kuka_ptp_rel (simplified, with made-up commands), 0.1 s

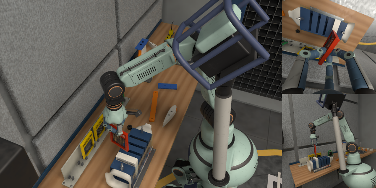R joints -42 6 97 -7 70 -32, 324 281 290, 0 -1 -100, 23 97 -1, 6, tips 0 -16 146, 6 5 144, -7 5 143. Torso joints 227. Base. Camera -30 873 1148, 28 -67 -69, -92 -39 0

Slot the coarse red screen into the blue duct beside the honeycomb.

PTP_REL {A1 -0.36, A2 -1.92, A3 2.96, A4 -0.02, A5 -0.75, A6 -3.44}
GRIP(6.9)
